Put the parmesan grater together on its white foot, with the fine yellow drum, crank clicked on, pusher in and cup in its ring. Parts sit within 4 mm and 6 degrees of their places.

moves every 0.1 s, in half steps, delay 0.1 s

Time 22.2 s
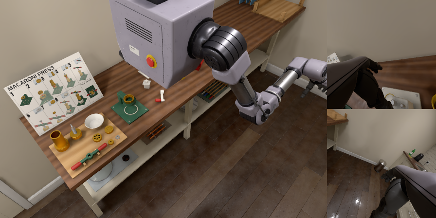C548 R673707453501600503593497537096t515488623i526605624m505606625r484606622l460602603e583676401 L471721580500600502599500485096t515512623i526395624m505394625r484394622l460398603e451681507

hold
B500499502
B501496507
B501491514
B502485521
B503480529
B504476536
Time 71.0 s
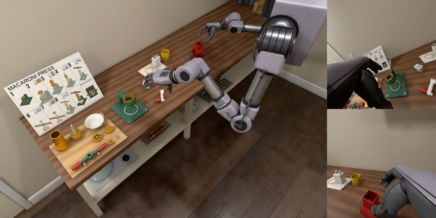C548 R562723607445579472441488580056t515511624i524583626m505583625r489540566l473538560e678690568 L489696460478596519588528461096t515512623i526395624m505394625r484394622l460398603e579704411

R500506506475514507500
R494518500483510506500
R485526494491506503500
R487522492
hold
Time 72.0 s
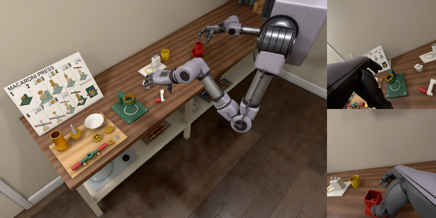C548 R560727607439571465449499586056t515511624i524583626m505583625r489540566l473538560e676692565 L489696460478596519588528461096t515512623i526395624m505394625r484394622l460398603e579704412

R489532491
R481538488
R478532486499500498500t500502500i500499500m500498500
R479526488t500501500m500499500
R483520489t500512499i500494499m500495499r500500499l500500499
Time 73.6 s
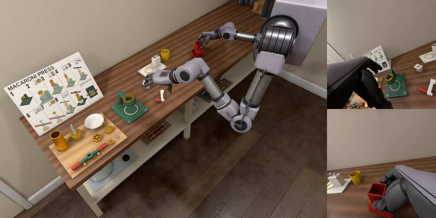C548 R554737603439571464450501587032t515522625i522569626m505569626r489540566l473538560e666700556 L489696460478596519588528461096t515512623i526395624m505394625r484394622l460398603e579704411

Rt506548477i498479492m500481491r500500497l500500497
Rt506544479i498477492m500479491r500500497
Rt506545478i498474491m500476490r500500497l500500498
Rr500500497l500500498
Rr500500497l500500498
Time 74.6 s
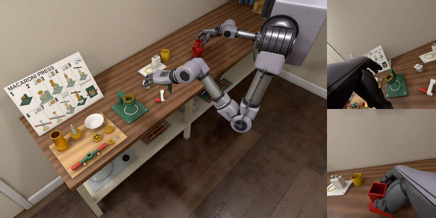C548 R554730603439571464450501587029t514525624i522569625m505570625r488541557l473538553e668699558 L489696460478596519588528461096t515512623i526395624m505394625r484394622l460398603e579704411

R500402500
R501404502
R500414500r500501499l500501499
R500426500
R500454500
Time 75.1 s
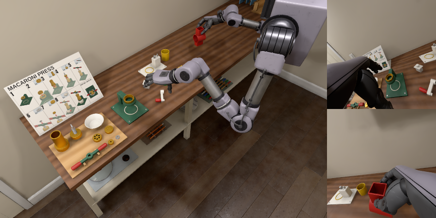C548 R555707603439571465450501587029t514525624i522569625m505570625r488542556l472540551e672691570 L489696460478596519588528461096t515512623i526395624m505394625r484394622l460398603e579704411

R500482500
hold
hold
hold
B500501501
B502508509
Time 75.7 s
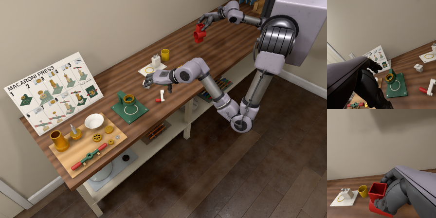C548 R555703603439571464450501587029t514525624i522569625m505570625r488543555l472540551e673688575 L489696460478596519588528461096t515512623i526395624m505394625r484394622l460398603e579704411

B505520524
B509534542
B511545558
B513553567
B513555569
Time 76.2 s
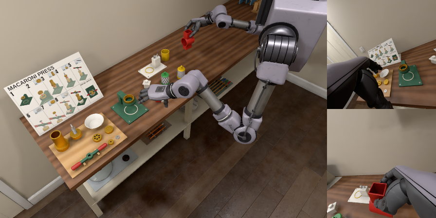C548 R529703581444571457439501579029t514525624i522569625m505570625r488543555l472540551e655688569 L482696430476596516592528472096t515512623i526395624m505394625r484394622l460398603e579704397

B513554568
R500500500 B511548561
B509538548
Rt508545477 B506523530
hold
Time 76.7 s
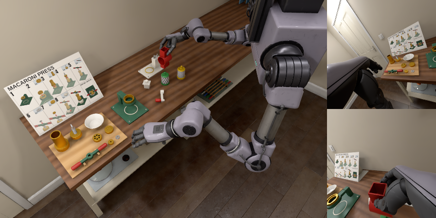C548 R494703537454571446424501565029t514525624i522569625m505570625r488543555l472540551e618689551 L480696381473596511596528492096t515512623i526395624m505394625r484394622l460398603e582704367

hold
hold
hold
hold
hold
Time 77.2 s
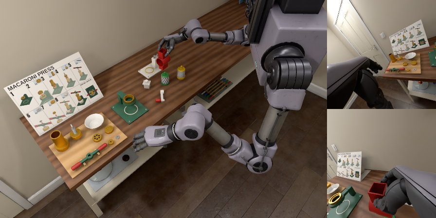C548 R493703536455571446423501564029t516525624i523570625m505570625r488543555l472540551e615688550 L481696379473596511596528493096t515512623i526395624m505394625r484394622l460398603e583704365

hold
hold
R506500500508494499500
R511502502518490498500
R518504502527486497500
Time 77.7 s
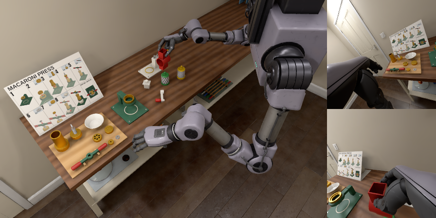C548 R494703536457573447422499562029t516525624i523570625m505570625r488543555l472540551e615688550 L481696379473596511596528493096t515512623i526395624m505394625r484394622l460398603e583704365

R520504502531482498500
R522506501534480499500
R522506501534480499500
R523508499533480497500
R523510500535480496500
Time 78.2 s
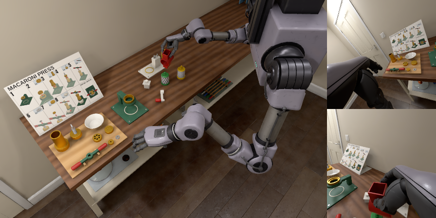C548 R500705537465586463413485547029t516525624i523570625m505569625r488543555l472540551e618686552 L481696379473596511596528493096t515512623i526395624m505394625r484394622l460398603e583704364

R523510500535482496500
R523510500533482497500
R523510500533480497500
R523512500534480499500
R523512499534480499500
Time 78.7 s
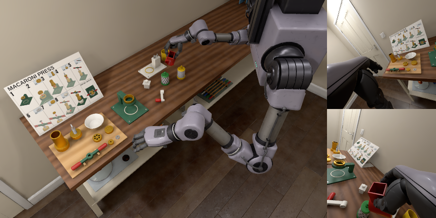C548 R506708538472595486406476525029t516525624i523570625m505569625r488543555l472540551e622687549 L481696379473596511596528493096t515512623i526395624m505394625r484394622l460398603e583704364

R523512499533480497500
R523512500535480496500t505545478m500477489
R523514500535480496500
R523516499533482497500
R523516500534482499500
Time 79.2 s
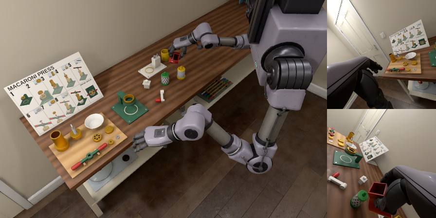C548 R512712539475596511403475500029t515525624i522569625m505570625r488543555l472540551e626690543 L481696379473596511596528493096t515512623i526395624m505394625r484394622l460398603e583704365

R525516500535480498500
R525516500535480496500
R525518500535480496500
R523518500534480499500
R526518502535480498500
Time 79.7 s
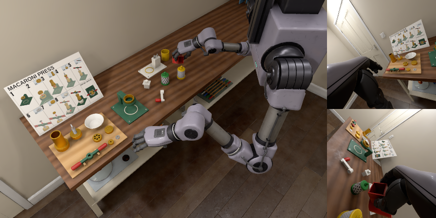C548 R518716539473590535405480476029t515525624i522569625m505570625r488543555l472540551e632694532 L481696379473596511596528493096t515512623i526395624m505394625r484394622l460398603e583704365

R526518502535482496500
R525520500533482497500
R523520500533482497500
R524524502531482498500
R520528502525484500500
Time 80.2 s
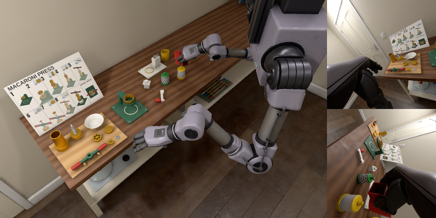C548 R525720541467577555410493457029t515525624i522569625m505570625r488543555l472540551e640694521 L481696379473596511596528493096t515512623i526395624m505394625r484394622l460398603e583704365

R513538500516490499500
R506542500508496499500
R500530500
hold
hold
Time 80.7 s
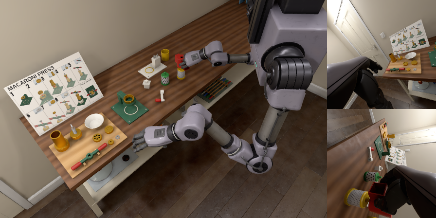C548 R527729541464571561413499450029t515525624i522569625m505570625r488543555l472540551e644694515 L481696379473596511596528493096t515512623i526395624m505394625r484394622l460398603e583704365

hold
hold
R500502500503500501500
R501506502505500502500
R503518501504500501500
R501530502
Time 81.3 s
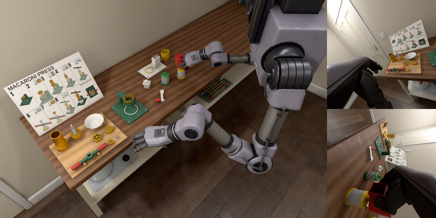C548 R527729541464570562413499450029t515525624i522569625m505570625r488543555l472540551e644694514 L481696379473596511596528493096t515512623i526395624m505394625r484394622l460398603e583704365

R500540500
R500546500
R502550499
R500550500
R500546500
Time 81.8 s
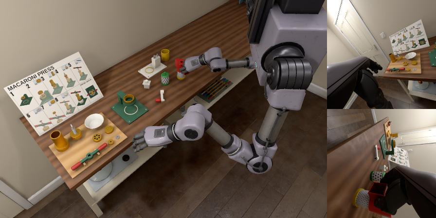C548 R527739541464569562413499450029t515525624i522569625m505570625r488543555l472540551e643695510 L481696379473596511596528493096t515512623i526395624m505394625r484394622l460398603e583704365

R500542500
R500536500
R500528500
R500516500
hold
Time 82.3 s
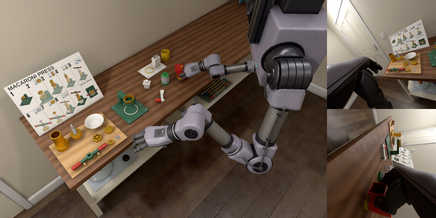C548 R527749541464569562413499450029t515525624i522569625m505570625r488543555l472540551e641696508 L481696379473596511596528493096t515512623i526395624m505394625r484394622l460398603e583704365

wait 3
Rt505535486i498481494m500481492
Rt502513497i500493499m500493498
Rt500499500i500501500m500501500
hold
Ri500501500m500501500
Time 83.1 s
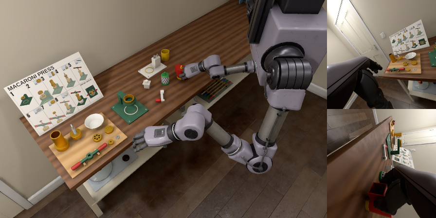C548 R527750541464569562413499450032t515523624i523570625m505570625r488543555l472540551e641697508 L481696379473596511596528493096t515512623i526395624m505394625r484394622l460398603e583704365

Rt500501500i500501500
Rt500498500i500503500m500503500
Rt500493500i501507500m500507500r500499503l500499502
Rt500490500i501509500m500509500r500499505l500499504
Rt500493500r500499505l500499504
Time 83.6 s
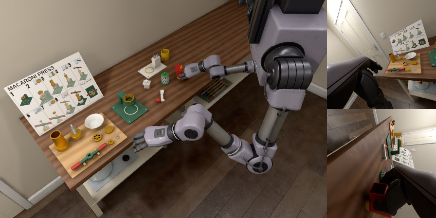C548 R527750541464569562413499450040t515520624i523575625m505575625r488542556l472540551e641697508 L481696379473596511596528493096t515512623i526395624m505394625r484394622l460398603e583704364

Rt500498500i500502500m500502500r500499506l500499505
Ri500499500m500499500r500499505l500499504
Rr500499504l500499504
hold
Rr500500501
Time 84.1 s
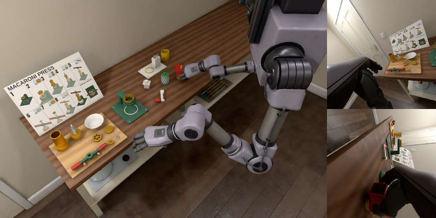C548 R527750541464569562413499450051t515514624i523580625m505580625r489540565l473538559e641697508 L481696379473596511596528493096t515512623i526395624m505394625r484394622l460398603e583704365

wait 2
R509478484
R517458469t500498500i500501500m500502500
R508450461496494493500t500495500i500505500m500505500
R490454463490488484500t500491500i501508500m500508500
R467464467486480477500t500490500i501510500m500510500
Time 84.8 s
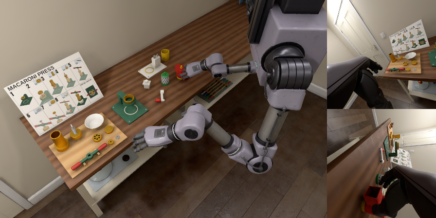C548 R529744536464570561414500450054t515512624i524581626m505582625r489540566l473538560e643696503 L481696379473596510596528493096t515512623i526395624m505394625r484394622l460398603e583704365

R460484469485478474500t500489500i501511500m500511500
R455492473485476474500t500489500i501511500m500511500
R455494473484476472500t500489499i501508500m500511499
R455496475484476472500t501490499i501507500m500510500
R455498473484476472500t501493499i501507499m500507500
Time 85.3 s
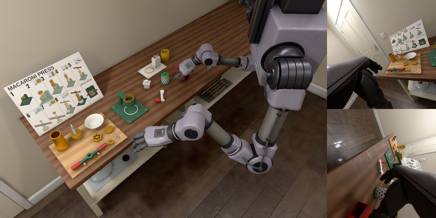C548 R520739528471584545426510434089t514495624i525599626m505599625r489540566l473538560e628702508 L481696379473596511596528493096t515512623i526395624m505394625r484394622l460398603e583704365

R455500473482476472500m500504500
R455498473482478472500
R455500475484478472500
R455502473484478472500
R455502473485476474500
